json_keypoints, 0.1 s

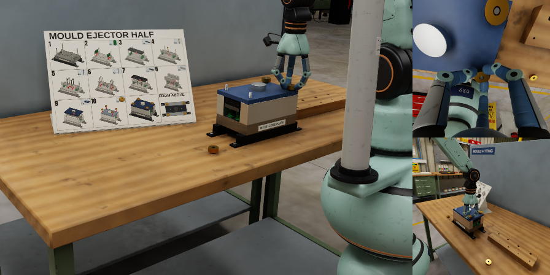R 354 -74 1045, -1 0 -100, -34 -94 0, 19, tips 0 -16 144, 17 2 144, -13 14 145. Base. Camera -540 974 1380, 72 -60 -35, -63 -78 4
{"arm": {"points": [355.7, -73.9, 1165.1, 361.0, -55.6, 1045.1, 347.6, -92.1, 1045.2], "thumb": [0.0, -16.3, 144.5], "index": [16.9, 1.7, 144.0], "middle": [-12.6, 14.3, 145.2]}, "base": [0.0, 0.0, 0.000]}

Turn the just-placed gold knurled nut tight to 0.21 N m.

{"arm": {"points": [353.1, -72.8, 1166.1, 360.7, -56.8, 1046.0, 343.5, -90.3, 1046.3], "thumb": [2.0, 5.9, 131.4], "index": [-22.1, 5.7, 120.0], "middle": [7.4, -20.7, 120.1]}, "base": [0.0, 0.1, 0.000]}
